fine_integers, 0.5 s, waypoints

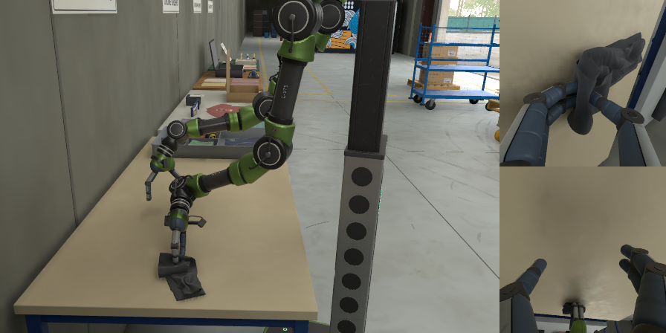R 581 81 912, -16 17 -97, -72 -69 0, 110, tips 0 -64 145, 12 63 147, -12 63 147. L 383 392 846, -16 50 -85, -25 81 52, 7, tips 0 12 143, 12 -13 145, -12 -12 145. Base. Camera -188 1463 1556, 29 -90 -32, -95 -31 2
58127,8062,91185,-27877,11939,3346,10951,0,-6379,14548,1152,6284,14665,-1152,6279,14681,38313,39180,84604,4464,-29111,-8206,730,0,1213,14292,1152,-1269,14539,-1151,-1186,14508,0,0,0

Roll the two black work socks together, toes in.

58123,8080,91185,-27882,11942,3343,11002,0,-6447,14526,1152,6323,14656,-1151,6318,14673,38906,38230,86620,5395,-30070,-4625,0,0,-1146,13007,1151,714,13669,-1152,693,13673,5,-19,-1
